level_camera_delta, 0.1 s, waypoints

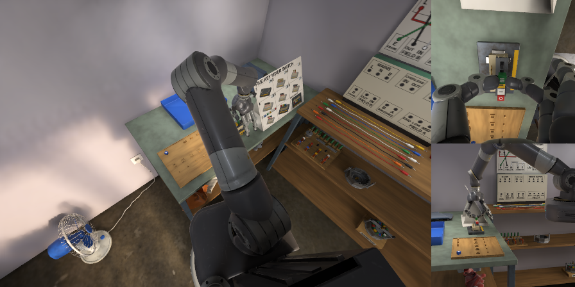R 139 739 663, 2 100 -2, 63 -2 -78, 8, tips 0 -18 158, 30 95 176, 0 13 160, -30 95 177. Camera 830, 0 82 57, 100 0 0

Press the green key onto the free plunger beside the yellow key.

R500499500500500500492t500504498i500500500m500492496r500500500
